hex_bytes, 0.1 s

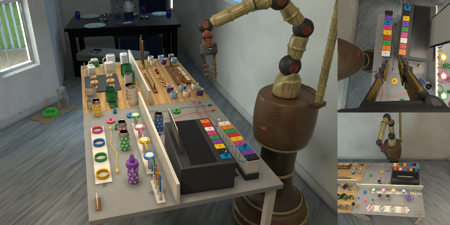R 231 695 1761, 12 93 -36, -94 -1 -35, 27. Base. Camera 1102, -1 47 89, 100 1 0

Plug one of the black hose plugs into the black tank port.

6FA7C88E180872E842CAA800800800
